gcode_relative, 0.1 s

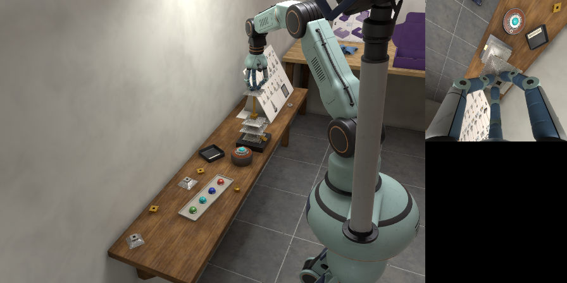R 436 -385 291, 1 2 -100, 100 2 1, 18, tips 0 -12 145, 17 8 147, -18 8 147. Base. Camera -67 991 961, 39 -74 -54, -90 -44 -5

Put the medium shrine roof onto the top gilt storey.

G91 G1 X0.0 Y-0.1 Z-5.9 A0.0 B0.0 C0.0 S2.9
